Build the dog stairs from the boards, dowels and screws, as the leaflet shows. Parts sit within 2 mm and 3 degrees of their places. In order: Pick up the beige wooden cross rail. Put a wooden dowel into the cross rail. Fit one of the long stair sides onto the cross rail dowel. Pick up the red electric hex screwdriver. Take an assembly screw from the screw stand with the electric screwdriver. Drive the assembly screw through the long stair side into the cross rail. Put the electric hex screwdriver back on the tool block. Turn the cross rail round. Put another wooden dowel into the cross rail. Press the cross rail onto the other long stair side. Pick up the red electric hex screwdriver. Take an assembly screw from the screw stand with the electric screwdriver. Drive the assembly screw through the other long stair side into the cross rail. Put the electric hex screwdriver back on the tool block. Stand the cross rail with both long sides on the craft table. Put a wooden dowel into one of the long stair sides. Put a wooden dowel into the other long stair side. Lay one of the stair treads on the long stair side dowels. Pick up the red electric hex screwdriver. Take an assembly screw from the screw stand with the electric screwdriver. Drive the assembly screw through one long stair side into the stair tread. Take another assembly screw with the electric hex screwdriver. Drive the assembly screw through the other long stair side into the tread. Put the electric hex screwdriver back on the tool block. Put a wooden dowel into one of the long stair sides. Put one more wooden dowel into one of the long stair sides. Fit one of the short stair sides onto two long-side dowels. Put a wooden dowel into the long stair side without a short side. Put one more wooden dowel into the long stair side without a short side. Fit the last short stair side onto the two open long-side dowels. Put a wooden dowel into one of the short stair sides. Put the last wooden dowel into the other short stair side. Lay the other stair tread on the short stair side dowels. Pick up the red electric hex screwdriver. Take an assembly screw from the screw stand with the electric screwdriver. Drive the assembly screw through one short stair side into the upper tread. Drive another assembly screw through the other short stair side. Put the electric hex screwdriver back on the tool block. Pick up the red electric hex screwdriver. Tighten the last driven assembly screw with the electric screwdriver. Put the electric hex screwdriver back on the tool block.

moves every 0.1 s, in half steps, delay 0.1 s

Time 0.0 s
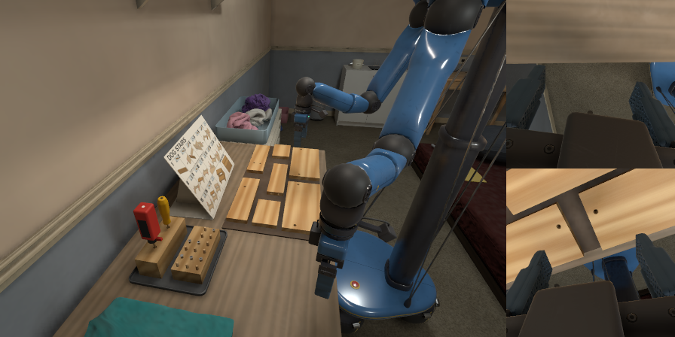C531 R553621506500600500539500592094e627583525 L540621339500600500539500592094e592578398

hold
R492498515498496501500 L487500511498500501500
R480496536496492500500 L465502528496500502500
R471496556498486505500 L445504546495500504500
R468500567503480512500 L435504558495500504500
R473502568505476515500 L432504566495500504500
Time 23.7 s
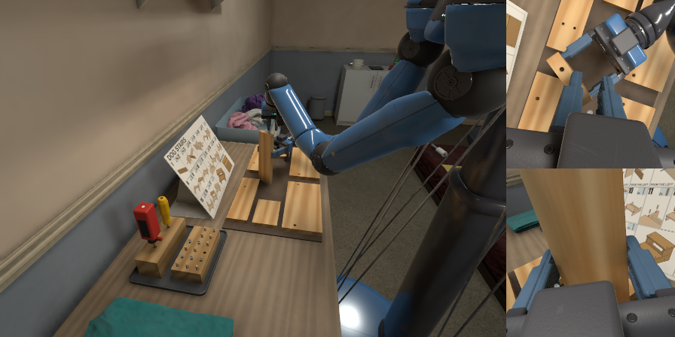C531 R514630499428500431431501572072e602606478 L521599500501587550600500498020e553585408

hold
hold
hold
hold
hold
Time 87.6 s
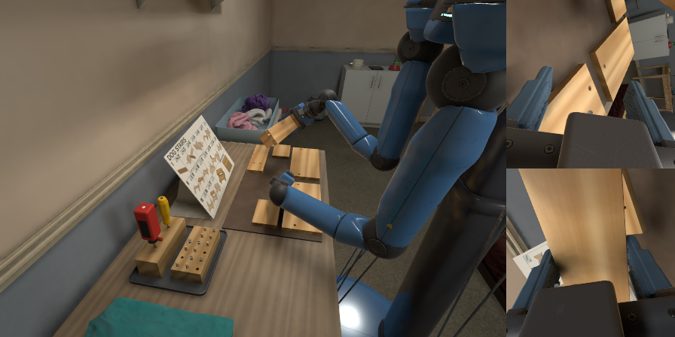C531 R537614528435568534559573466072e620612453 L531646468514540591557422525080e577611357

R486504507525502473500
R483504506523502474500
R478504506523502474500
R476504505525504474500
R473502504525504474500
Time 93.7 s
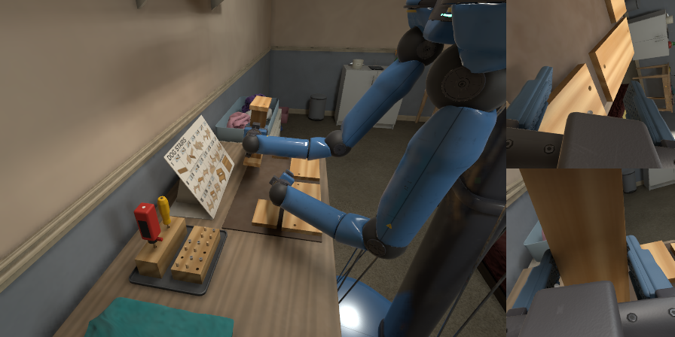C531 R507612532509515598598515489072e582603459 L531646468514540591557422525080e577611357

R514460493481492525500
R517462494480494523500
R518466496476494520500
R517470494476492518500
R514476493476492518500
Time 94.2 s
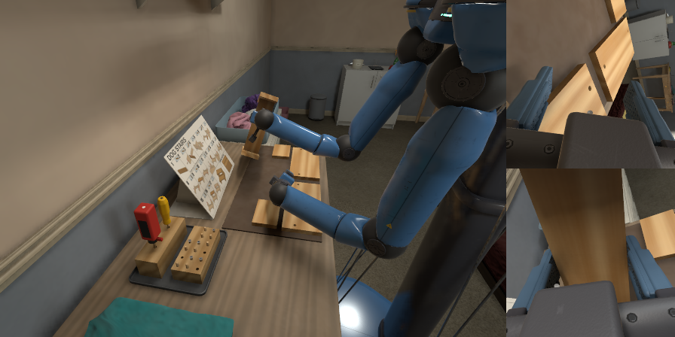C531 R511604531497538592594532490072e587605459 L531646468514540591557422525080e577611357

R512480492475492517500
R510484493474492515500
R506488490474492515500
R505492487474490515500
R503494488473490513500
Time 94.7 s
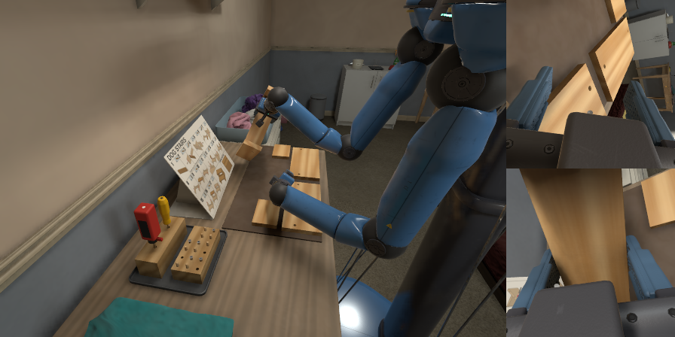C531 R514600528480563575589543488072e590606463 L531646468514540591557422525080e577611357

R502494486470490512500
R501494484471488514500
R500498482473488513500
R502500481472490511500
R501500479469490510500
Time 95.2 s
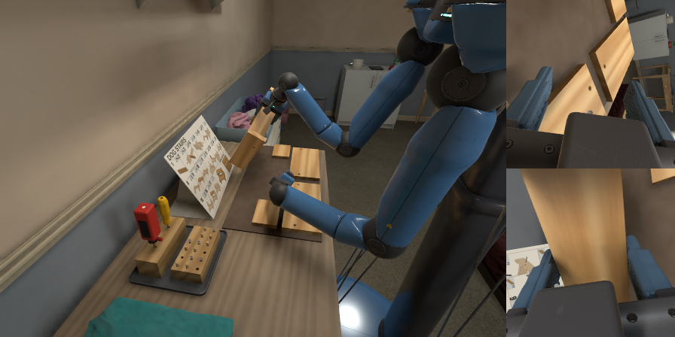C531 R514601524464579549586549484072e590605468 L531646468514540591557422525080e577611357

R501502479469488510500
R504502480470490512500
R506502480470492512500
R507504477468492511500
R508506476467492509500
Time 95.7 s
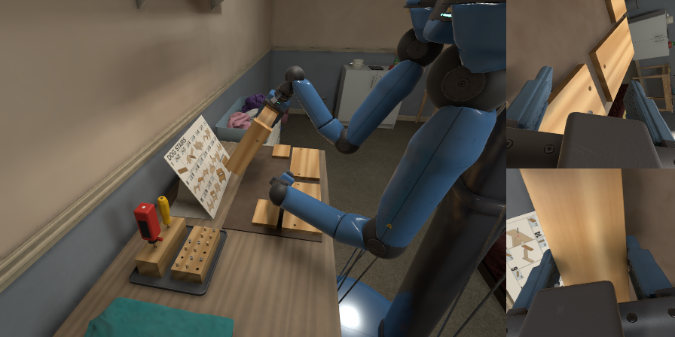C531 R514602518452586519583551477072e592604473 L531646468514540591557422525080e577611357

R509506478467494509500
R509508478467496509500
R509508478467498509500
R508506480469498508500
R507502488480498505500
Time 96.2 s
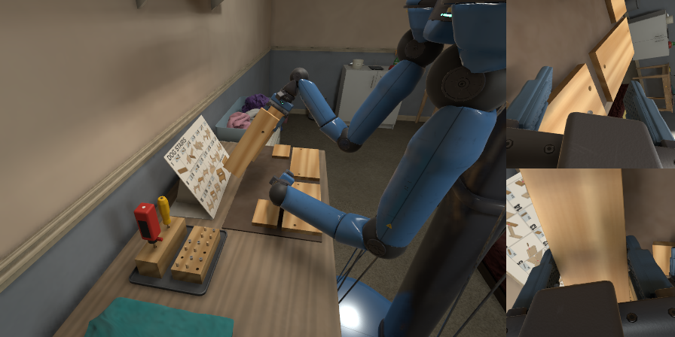C531 R516605513446583490581549466072e595605475 L531646468514540591557422525080e577611357

R505498496495500503500
hold
R499496498497500504500
hold
hold
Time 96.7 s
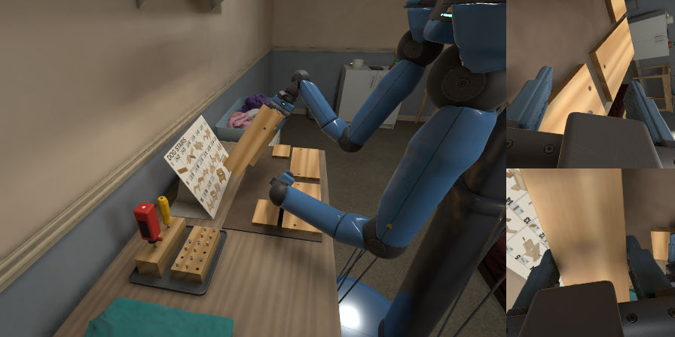C531 R517606511444581482580547462072e596605476 L531646468514540591557422525080e577611357

R506500490483500506500
R508506480467500509500
R509510478462500509500
R509510478466500507500
R508508479466500507500
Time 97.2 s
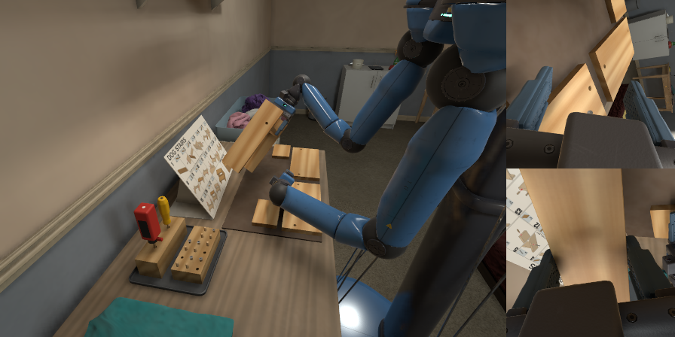C531 R518608507440572465578541452072e600606476 L531646468514540591557422525080e577611357

R505508478464500508500
R505510478464500508500
R506512480464502508500 L501494502501500497500
R504514480464502508500 L502472508501500488500
R502516481464502508500 L502444514500498478500
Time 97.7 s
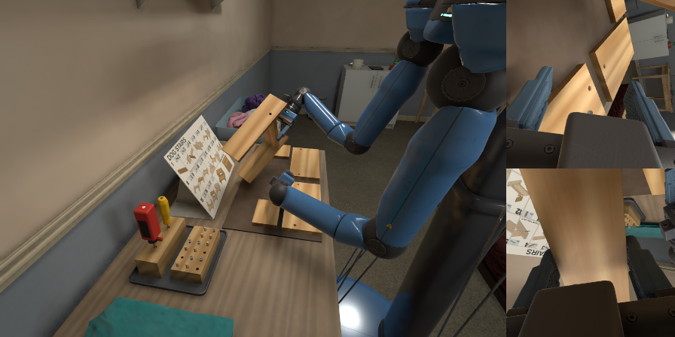C531 R519612502436554445575530441072e603607475 L531646468514539591557422525080e577611357

R502518481466502507500 L505426520499496470500
R502520481467502509500 L508416521497496466500
R501526479465502510500 L509412518496496464500
R500532478463504511500 L509416514493496463500
R499538474465504510500 L510420511492494464500
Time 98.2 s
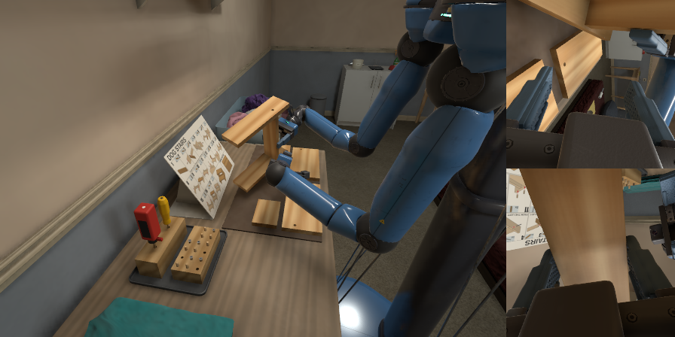C531 R519618497432528433572514432072e606608472 L532627473522536591532410528080e574611361

R498546472468504511500 L508424507490494465500
R499558474472504511500 L504430503488492466500
R500564478479504508500 L500436500488490466500
R500556487490502503500 L497440499487488468500
R502544495 L495444498485486469500
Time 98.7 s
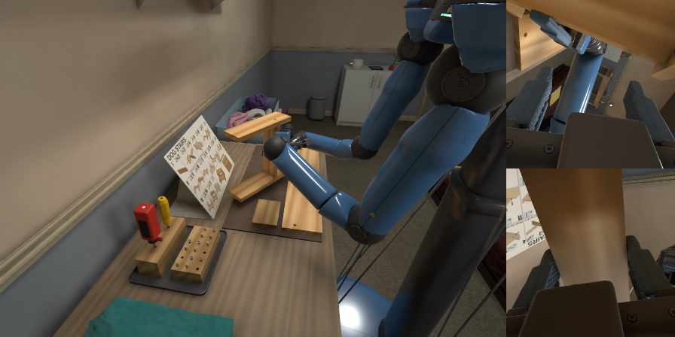C531 R519633490427502431569501427072e607609469 L534607474527537589498408539080e569609366

R502530499 L489448496485484469500
R502518499 L485454496486484471500
R502506499 L480456496484482472500
L478458495484480472500
L475458494487478473500
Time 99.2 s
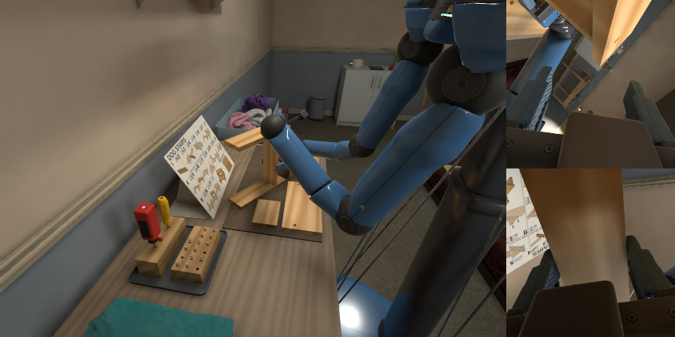C531 R519641490427502431569500427072e606608471 L530593474525542587466419549080e563607372

R502500499498500501500 L471460496488476475500
L470460497488476475500
L467460496491476476500
L471468496493478481500
L479476497493482486500
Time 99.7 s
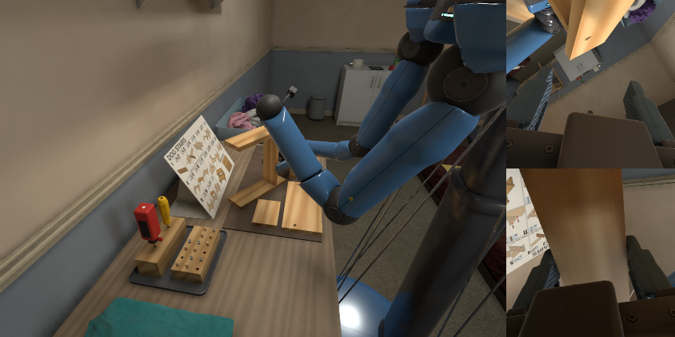C531 R519641490427502431569500427072e606608471 L522582472517547587438437546080e557604377

L488486499
L498494501499498498500
hold
hold
L474508483498494501500
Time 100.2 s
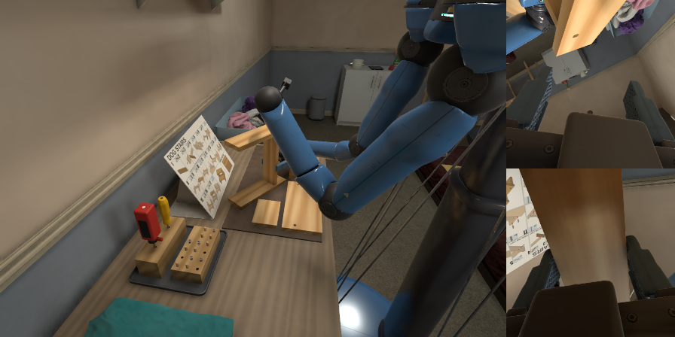C531 R519641490427502431569500427072e606608471 L519579472513549586430443543080e555602379

L448516465496486502500
L429522450495482503500
L421526442495480504500
L421528436494478505500
L423526433493478503500
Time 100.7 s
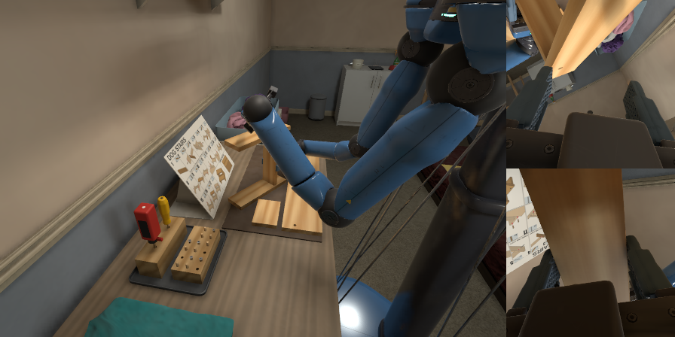C531 R519641490427502431569500427072e606608471 L502584460499552585426443534080e553603374

L428526428492478502500
L431528425492478502500
L434526423493478503500
L438526421493480503500
L442528417492480502500
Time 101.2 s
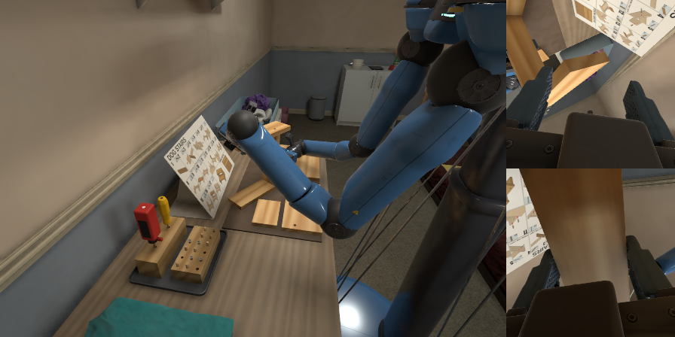C531 R519641490427502431569500427072e606608471 L481592438480558579421443521080e552605364

L446528415491478500500
L449526411489478501500
L452526410490478503500
L458526407492478502500
L462526407491478500500
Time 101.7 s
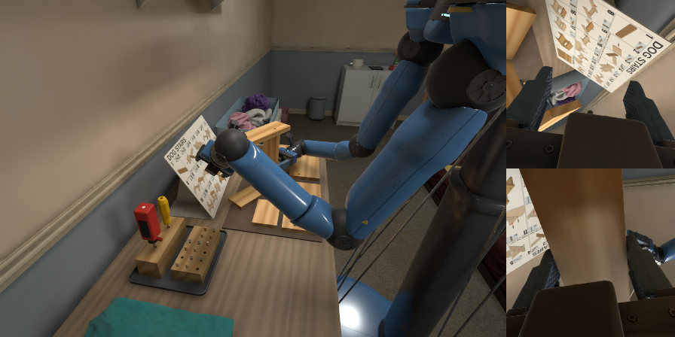C531 R519641490427502431569500427072e606608471 L467600413464564568418444510080e554607357

L466526406491480500500
L470526406491480500500
L479522419493482499500
L486516438495486498500
L493508466496492500500
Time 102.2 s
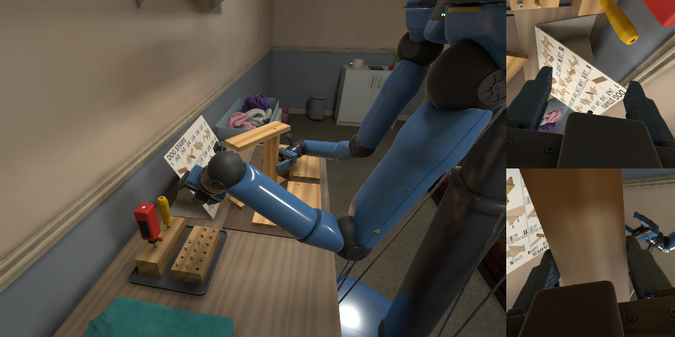C531 R519641490427502431569500427072e606608471 L461606391455568558417445500080e556607353

L499502489
hold
hold
L493502499494504505500
L486506498486510513500
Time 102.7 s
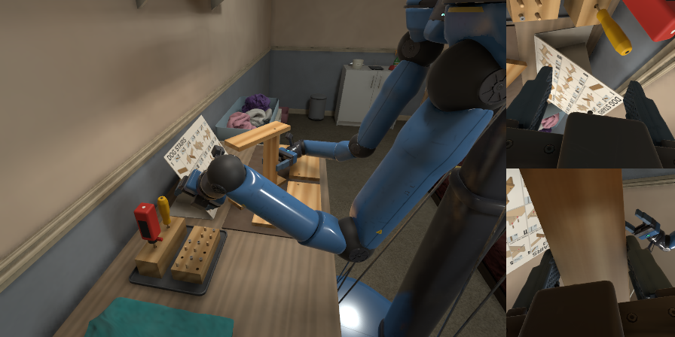C531 R519641490427502431569500427072e606608471 L460607388453569555417444500080e556608352

L481508498480514518500
L479508499477516522500
L479508499477516522500
L479508499477516522500
L481506498476518520500
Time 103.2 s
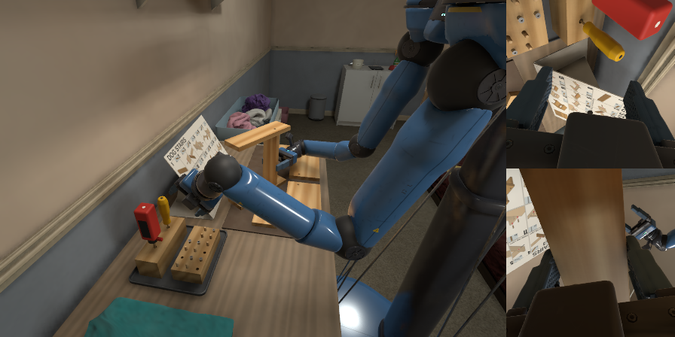C531 R519641490427502431569500427072e606608471 L454610388447570548432431525080e555607353

L481506498475518521500
L481508498474516519500
L484508499476516518500
L484506499476518518500
L484508499474518519500
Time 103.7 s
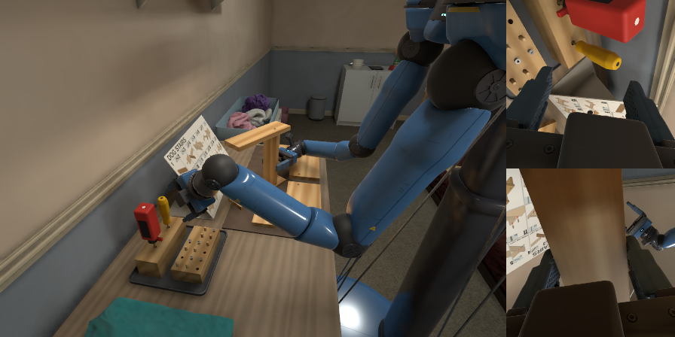C531 R519641490427502431569500427072e606608471 L449612388442570541450429550080e554607354

L485506496473518517500
L485506496475516517500
L485506496473516517500
L486506498472518516500
L486504498472518516500
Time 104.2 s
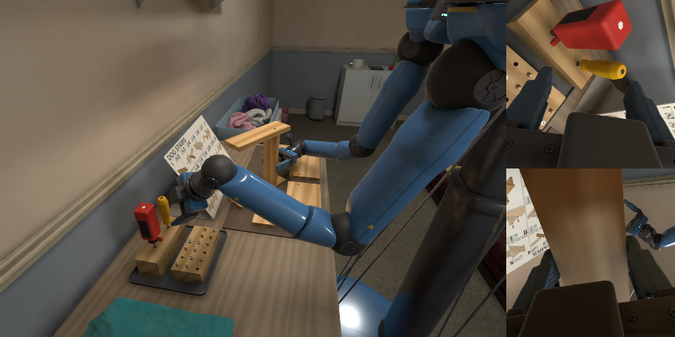C531 R519641490427502431569500427072e606608471 L445614387437570533471439574080e554607355

L485504496472518516500
L485504496472516516500
L485504496474516515500
L485502496473518513500
L484502494471518514500
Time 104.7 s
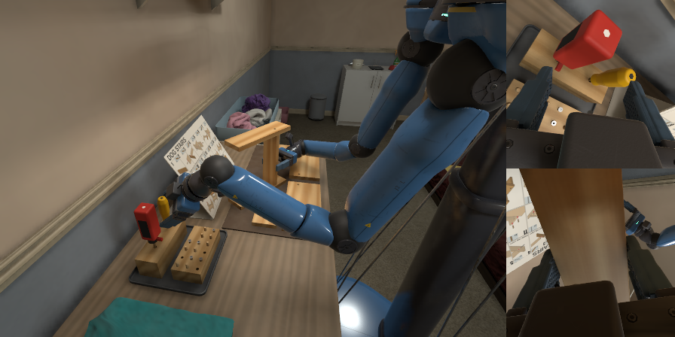C531 R519641490427502431569500427072e606608471 L441615386432569526493458591080e553606356

L484502494471516514500
L485502496471516514500
L485500496470516512500
L480500496470516512500
L471508499474514510500
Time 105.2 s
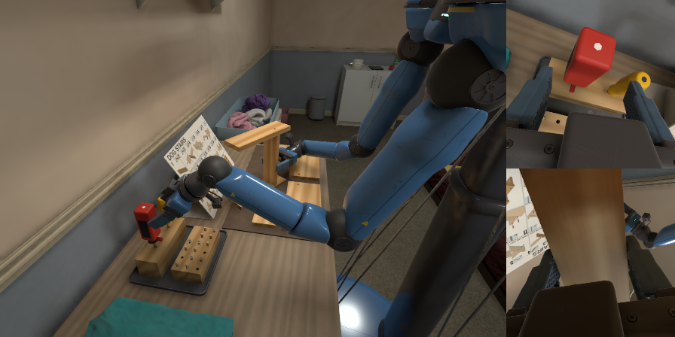C531 R519641490427502431569500427072e606608471 L436616385427566518512486598080e552606358

L461520501477512509500
L452532505487508506500
L451540508
L460534508
L472524507
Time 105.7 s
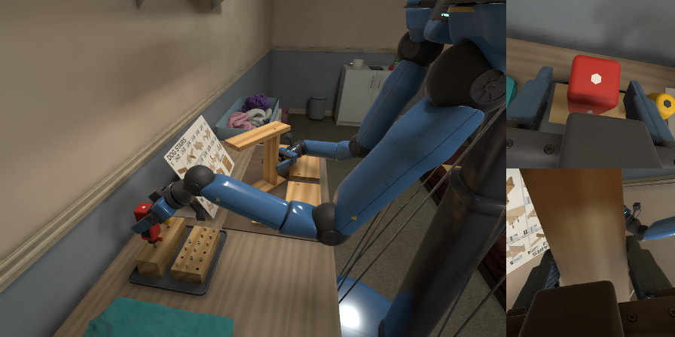C531 R519641490427502431569500427072e606608471 L424623386425564515520500598080e545603359

L486512502
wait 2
L502500499500500500460
L502500499500500500460
L500500500500500500460
hold
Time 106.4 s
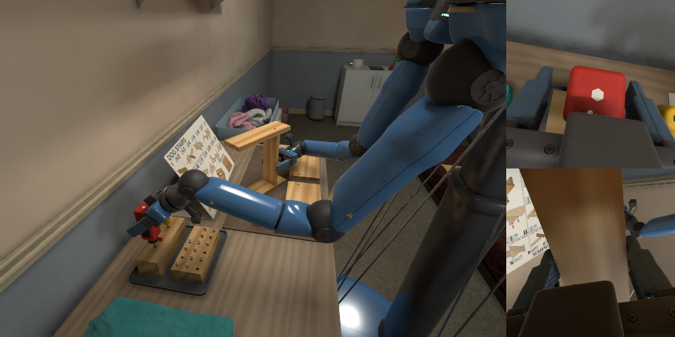C531 R519641490427502431569500427072e606608471 L421626386425564515520500598080e542601360

hold
L503498501500500500460
L503498501500500500460
L500498500500500500490
L500498500500500500490
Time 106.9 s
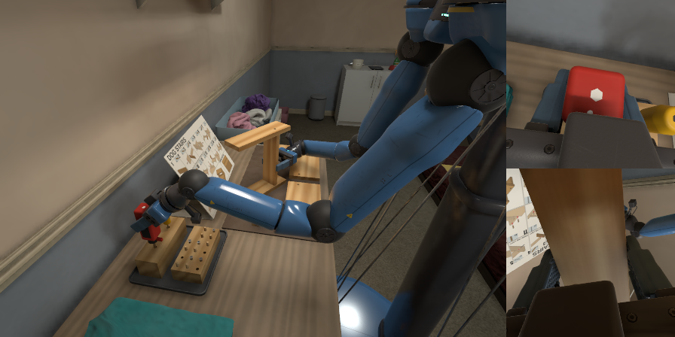C531 R519641490427502431569500427072e606608471 L421626386425564515520500598046e542601360

L502498499500500500490
hold
hold
hold
hold
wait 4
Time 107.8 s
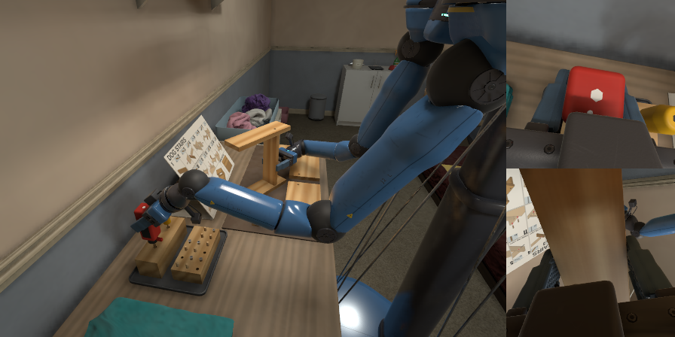C531 R519641490427502431569500427072e606608471 L421626386425564515520500598046e542601360

hold
hold
L502472499
L502448499
L500434500
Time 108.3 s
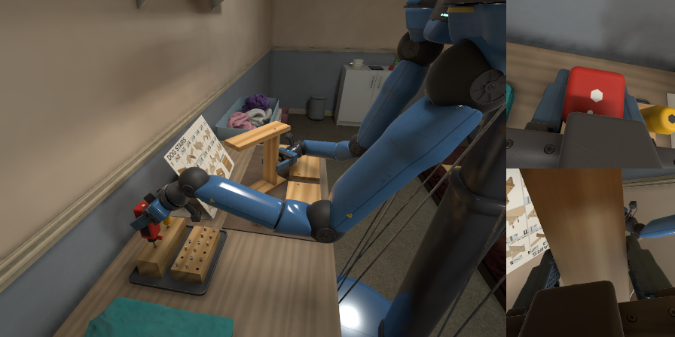C531 R519641490427502431569500427072e606608471 L421620386425564515520500598046e542601360

L500434500
L500442500
L501454502
L503462501
L507464501
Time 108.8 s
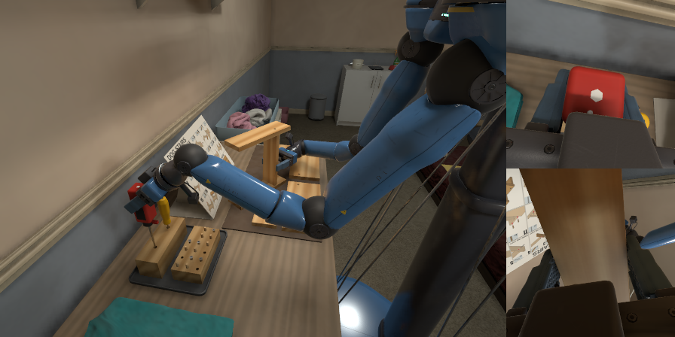C531 R519641490427502431569500427072e606608471 L421607386425564515520500598046e538599361

L530472508499502503500
L559482516499506503500
L577496527498510501500
L584506537499514498500
L572518539501514497500
